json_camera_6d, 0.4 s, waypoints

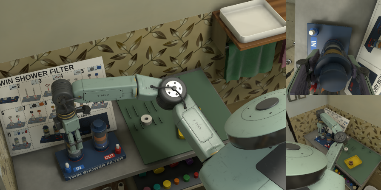R -254 165 1721, 3 70 71, -50 -61 62, 56. Base. Camera 1443, -3 -70 -71
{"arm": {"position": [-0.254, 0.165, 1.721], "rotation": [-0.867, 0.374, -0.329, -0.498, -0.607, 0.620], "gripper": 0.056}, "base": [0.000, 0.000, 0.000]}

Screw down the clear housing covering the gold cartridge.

{"arm": {"position": [-0.255, 0.165, 1.720], "rotation": [-0.896, 0.337, -0.290, -0.443, -0.629, 0.639], "gripper": 0.067}, "base": [0.000, 0.000, 0.000]}
